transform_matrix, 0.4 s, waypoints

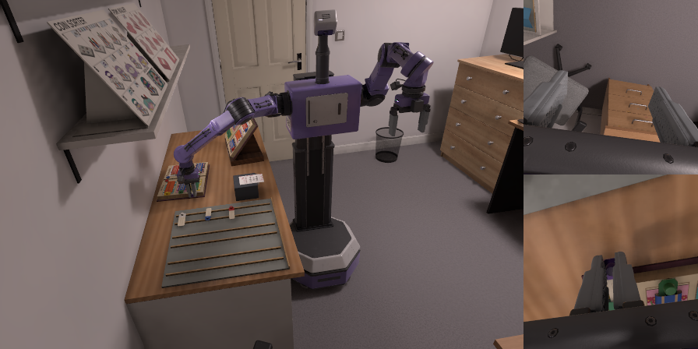R 231 -677 46, 0 0 -100, -7 -100 0, 12. L 589 139 410, 0 0 -100, 0 100 0, 94. Base. Camera 1563 -453 884, -86 7 -51, 13 99 -8
right matrix: 0.998 -0.069 0.001 0.231 -0.069 -0.998 -0.004 -0.677 0.002 0.004 -1.000 0.046; gripper: 0.012
left matrix: -1.000 0.000 0.000 0.589 0.000 1.000 0.000 0.139 0.000 0.000 -1.000 0.410; gripper: 0.094
base: 0.000 0.000 0.000

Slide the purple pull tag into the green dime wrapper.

right matrix: 0.998 -0.068 0.000 0.197 -0.068 -0.998 -0.003 -0.675 0.000 0.003 -1.000 0.046; gripper: 0.010
left matrix: -1.000 -0.001 0.000 0.589 -0.001 1.000 0.000 0.139 0.000 0.000 -1.000 0.410
